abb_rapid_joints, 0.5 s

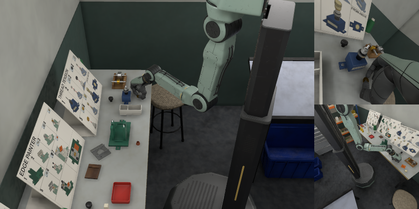R joints 25 1 92 -4 -56 7, 544 -212 -1, -1 0 -100, 86 -51 -1, 6, tips 22 37 129, 24 71 131, 8 52 87, -13 49 77. Torso joints 743. Base. Camera -103 1222 1313, 26 -70 -66, -94 -34 -1
MoveAbsJ [25.4,1.0,91.7,-4.1,-56.2,6.5], vmax, fine, tool0;
g_MoveTo 5.7;
Set_thumb [22.5,36.7,128.8];
Set_index [24.4,70.6,130.6];
Set_middle [7.9,52.4,87.2];
Set_ring [-13.2,48.7,77.1];
Set_torso [742.5];
Set_base [0.0,0.0,0.0];

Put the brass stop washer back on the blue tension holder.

MoveAbsJ [25.5,3.3,102.8,2.3,-69.3,-3.8], vmax, fine, tool0;
g_MoveTo 0.0;
Set_thumb [22.4,41.7,126.8];
Set_index [24.4,66.6,128.6];
Set_middle [7.9,52.5,79.6];
Set_ring [-13.1,49.2,70.9];
